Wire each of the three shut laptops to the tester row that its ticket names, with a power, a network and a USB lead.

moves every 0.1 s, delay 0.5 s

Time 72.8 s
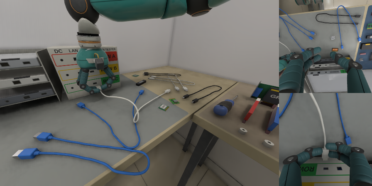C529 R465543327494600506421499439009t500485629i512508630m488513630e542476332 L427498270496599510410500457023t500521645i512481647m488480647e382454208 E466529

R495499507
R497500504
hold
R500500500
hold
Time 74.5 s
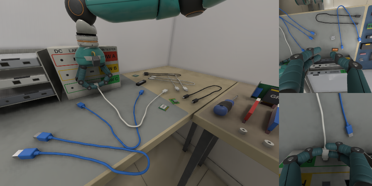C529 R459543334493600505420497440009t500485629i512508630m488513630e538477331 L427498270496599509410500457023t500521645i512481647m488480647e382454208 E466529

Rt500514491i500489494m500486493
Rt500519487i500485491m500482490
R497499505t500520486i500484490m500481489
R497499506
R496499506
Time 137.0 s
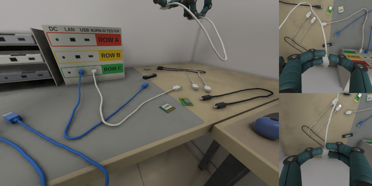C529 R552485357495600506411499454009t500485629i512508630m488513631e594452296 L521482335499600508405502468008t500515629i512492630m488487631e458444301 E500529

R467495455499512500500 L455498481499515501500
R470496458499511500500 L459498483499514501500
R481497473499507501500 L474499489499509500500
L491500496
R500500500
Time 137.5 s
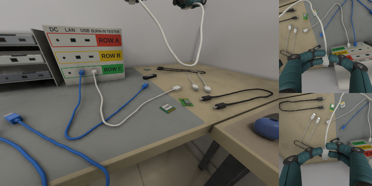C529 R535482333497600507403499475009t500485629i512508630m488513631e599447293 L496482325502600508400502496008t500515629i512492630m488487631e428442300 E500529

hold
R500500500500500500500
hold
R500499500 L500499500
R500492500e497502502 L500492500501500501500e502502502
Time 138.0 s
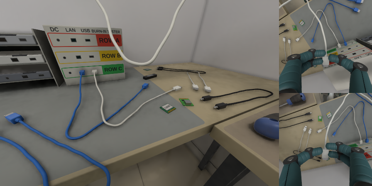C529 R525481319497600507401498488009t500485629i512508630m488513631e595445294 L482481319503600507401502513008t500515629i512493630m488487631e411444295 E500529

R500482499501500500500e494502503 L500482499
R500479499e493499501 L501479499501500500500
R500478499501500500500e491499502 L501478499e509505503
R500479500e491497499 L500480500e511512504
R500491502499500499500e494498496 L499492501e507507499
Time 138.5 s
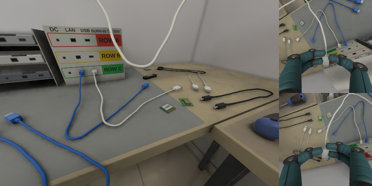C529 R525481319497600507401498488009t500485629i512508630m488513631e595445294 L482481319503600507401502513008t500515629i512493630m488487631e411444295 E500529

R500500502e495504498 L500500502498500500500e505505498
R500505501499500500500 Le503509501
hold
L500498500
hold
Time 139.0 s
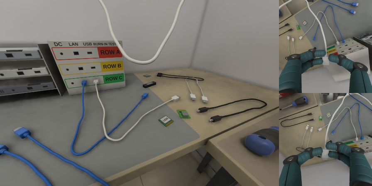C529 R525480317497600508401498488009t500485629i512508630m488513631e591456293 L482480317503600508401502513008t500515629i512493630m488487631e415455295 E500529

hold
B499501503
B497506514
B494512531
B491519548
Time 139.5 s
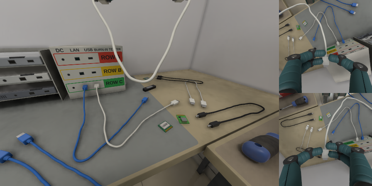C529 R525484317497600507401498488009t500485629i512508630m488513631e590460293 L482484317503600507401502513008t500515629i512493630m488487631e416459294 E500529

B489523559
B487526566
B486527569
B486526566
L500499499 B488522558
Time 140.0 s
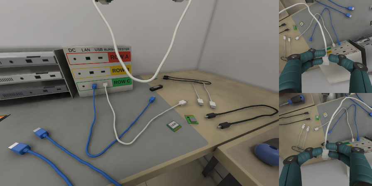C529 R525484317497600507401498488009t500485629i512508630m488513631e592460292 L482484317502600507401502513008t500515629i512493630m488487631e418459296 E500529

B491517545
B495511529
B498504512
hold
hold
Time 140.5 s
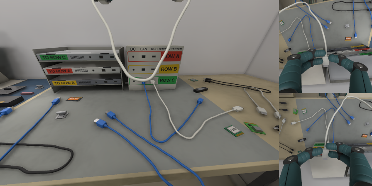C529 R524484317497600507401498488009t500485629i512508630m488513631e593460292 L482484317503600507401502513008t500515629i512493630m488487631e420459297 E500529

hold
hold
hold
hold
hold
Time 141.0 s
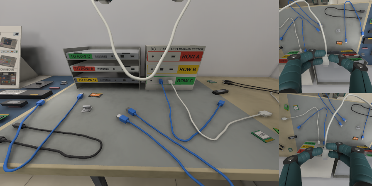C529 R525484317497600507401498488009t500485629i512508630m488513631e590460293 L482484317503600507401502513008t500515629i512493630m488487631e416459294 E500529

hold
hold
hold
hold
hold
hold
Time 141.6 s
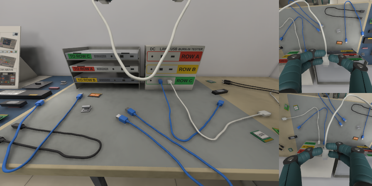C529 R525484317497600507401498488009t500485629i512508630m488513631e590460293 L482484317503600507401502513008t500515629i512493630m488487631e416459294 E500529

hold
R505516503500501500500e511500496 L507516502500499500500e500499500
R510532505501502500500e520500491 L514532505500498500500e501498500
R513540506501503500500e523500490 L517539506501498501500e503497501
R512538507e520499490 L517537506501498500500e506497502
R512539506500502500500e516507492 L516539506501498500500e509507504
R511536507501503500500 L516537507501498500500e512514505
R510537507 L514541506e512520505
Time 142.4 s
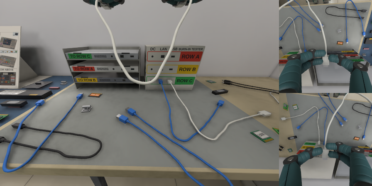C529 R527490318498600507401498489009t500485629i512508630m488513631e594460291 L485491318502600506401502511008t500515629i512493630m488487631e417459294 E500529

R509535507501502501500 L512543506500499500500
R505529507 L507544507501499500500
R502526507 L502548507
R500522509 L500545509
R500520511 L500539510
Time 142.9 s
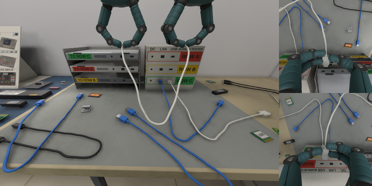C529 R532509322498600509400499493009t500485629i512508630m488513631e601462288 L493509321501600508400501508008t500515629i512493630m488487631e420461296 E500529

R501518512 L500528511
R501516512 L500521512
R500512511 L500513511
R500508507 L500509508
R500504503
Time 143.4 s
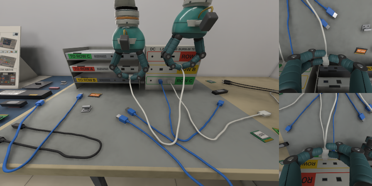C529 R534523326497600510400498495009t500485629i512508630m488513631e603471287 L496533326501600508400500507008t500515629i512493630m488487631e424474297 E500529

hold
hold
hold
hold
hold
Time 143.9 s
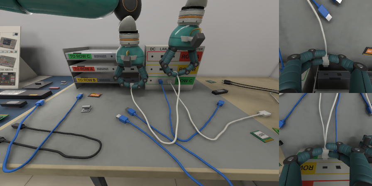C529 R534530331497600509400498495009t500485629i512508630m488513631e601475288 L496542331501600508400501507008t500515629i512493630m488487631e426480297 E500529

R500500500
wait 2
R500500506 L500500506
R500500511499501500500 L500500511
R499500513 L500500513499501500500
R499500512 L500500512
R500499510 L500500510
R501499508 L500500508
R500499505 L500500505
